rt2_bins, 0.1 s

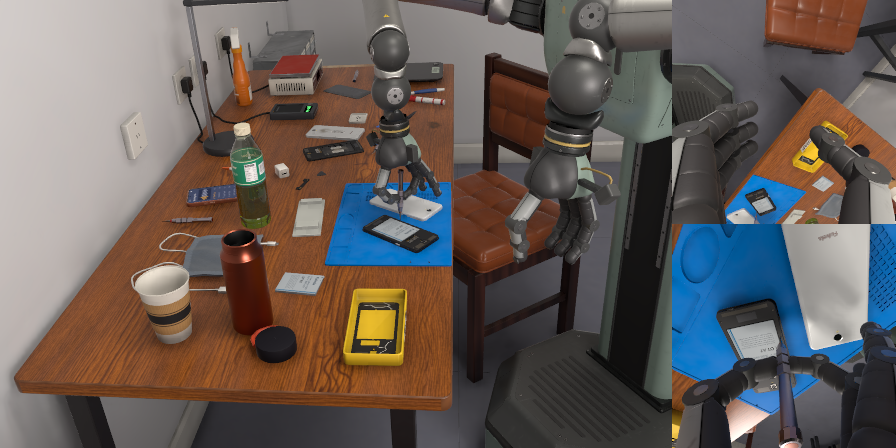R 427 -203 58, -1 8 -100, -98 -21 0, 5, tips 0 -13 129, 23 81 144, 0 10 131, -23 81 144. L 472 291 217, 18 0 -98, 98 -2 18, 52, tips 0 36 145, 23 -34 146, 0 -34 146, -23 -34 146. Base. Camera 1056 971 770, -33 -80 -49, -90 42 -8

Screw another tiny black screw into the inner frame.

0 128 128 128 128 127 106 255 128 128 128 128 128 128 128 128 128 128 128 128 128 128 128 128 128 128 149 128 128 128 128 128 128 128 128 128 128 128 128 128 128 128
